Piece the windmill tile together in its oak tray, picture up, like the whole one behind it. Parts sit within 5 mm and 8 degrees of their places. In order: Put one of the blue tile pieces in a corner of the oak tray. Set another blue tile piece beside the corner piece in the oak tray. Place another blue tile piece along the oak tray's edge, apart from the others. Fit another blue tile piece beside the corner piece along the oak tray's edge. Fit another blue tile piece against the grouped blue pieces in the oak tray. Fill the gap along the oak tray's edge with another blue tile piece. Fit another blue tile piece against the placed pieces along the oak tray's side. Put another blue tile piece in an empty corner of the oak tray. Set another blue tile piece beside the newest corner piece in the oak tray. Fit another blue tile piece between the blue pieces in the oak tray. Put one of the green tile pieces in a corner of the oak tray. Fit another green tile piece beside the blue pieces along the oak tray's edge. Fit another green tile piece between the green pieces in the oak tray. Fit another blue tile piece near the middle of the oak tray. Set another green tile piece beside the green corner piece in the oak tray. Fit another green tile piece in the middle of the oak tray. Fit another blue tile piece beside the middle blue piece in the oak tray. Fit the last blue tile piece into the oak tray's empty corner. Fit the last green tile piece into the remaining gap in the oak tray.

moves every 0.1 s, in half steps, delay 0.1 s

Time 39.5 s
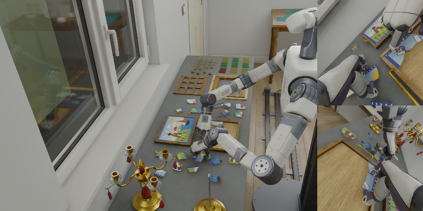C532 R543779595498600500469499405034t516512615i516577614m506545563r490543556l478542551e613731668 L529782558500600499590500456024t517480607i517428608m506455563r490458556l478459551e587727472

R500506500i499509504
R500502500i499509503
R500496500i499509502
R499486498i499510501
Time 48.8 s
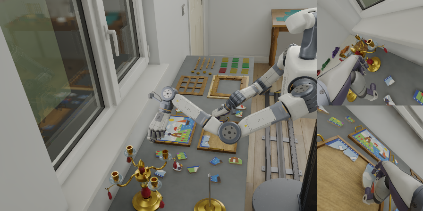C532 R562777616499600501403499523029t517518607i516578608m506545564r490543557l478541552e640745673 L477727535500600500559500581033t516486609i515420610m506457574r490460566l479461560e557708512

hold
R500500500 L501506502
hold
hold
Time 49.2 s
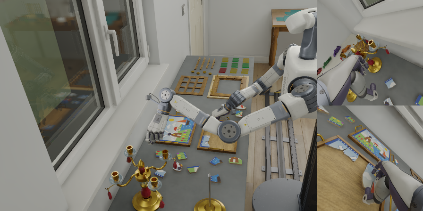C532 R562777617499600500403499524029t517518607i516578608m506545564r490543557l478541552e640745673 L476728534500600500557500582033t516486609i515420610m506457574r490460566l479461560e557707512

hold
R498502501493500501500 L500518500
R496504501488500502500 L500534500
R497504500490500500500 L500542500
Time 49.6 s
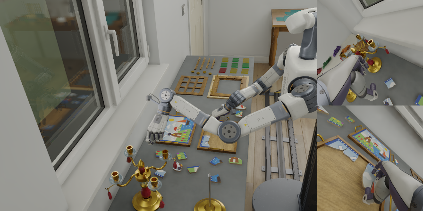C532 R562777617499600499403500524029t517518607i516578608m506545564r490543557l478541552e641745673 L476729534500600500557500582033t516486609i515420610m506457574r490460566l479461560e557707512

L498540501
R500500500498500501500 L500542500
L500542500
L500540500
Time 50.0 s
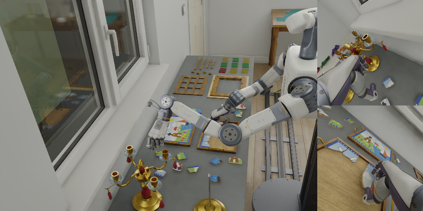C532 R562777616499600494403500524029t517518607i516578608m506545564r490543557l478541552e642745674 L476738534500600500557500582033t516486609i515420610m506457574r490460566l479461560e559712512

L500540500
L500540500
L500542500
Rt499512496m500500499r499500499l500501499 L500542500
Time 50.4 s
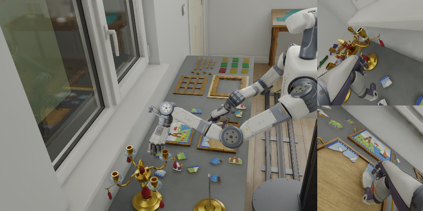C532 R562777616499600494403500524029t517518607i516578608m506545564r490543557l478541552e642745674 L476747534500600500557500582033t516486609i515420610m506457574r490460566l479461560e560715512

L500542500500502500500
L500542500
L500540500
L500540500
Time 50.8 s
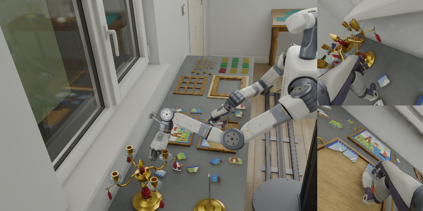C532 R562777616498600494403500524029t516518607i516578608m506545563r489543556l478542551e642745674 L476756534500600500558500582033t516486609i515420610m506457574r490460566l479461560e562718513

L500540500
L498542501
L500540500
L500542500e504506502
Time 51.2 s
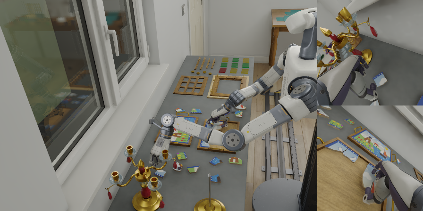C532 R562777616498600494403500524029t516518607i516578608m506545563r489543556l478542551e642745674 L475764534500600500558500582033t516486609i515420610m506457574r490460566l479461560e563721514

L500540500
L500540500
L500542500
L500540500
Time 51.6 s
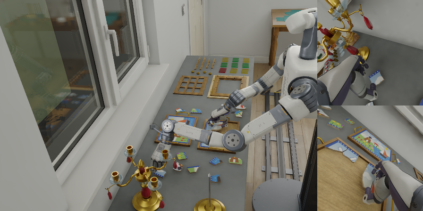C532 R562777616498600494403500524029t516518607i516578608m506545563r489543556l478542551e642745674 L476773534500600500558500582033t516486609i515420610m506457574r490460566l479461560e564722515

L500538500
L500530500
L500520500
L500512500
